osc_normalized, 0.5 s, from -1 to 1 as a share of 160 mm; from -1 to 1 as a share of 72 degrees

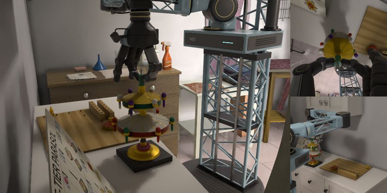R 693 218 1069, 1 1 -100, 0 -100 -1, 12, tips 0 -21 157, 30 95 177, 0 15 160, -30 94 176. Base. Camera 1204 898 1283, -58 -76 -30, -79 61 -2

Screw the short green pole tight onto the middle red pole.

[0.006, 0.006, -0.001, 0.001, -0.004, 0.580, 0.77, 0.000, -0.034, 0.009, 0.000, 0.000, 0.000, 0.000, 0.037, 0.008, 0.000, 0.000, 0.000, 0.000, 0.000, 0.000]
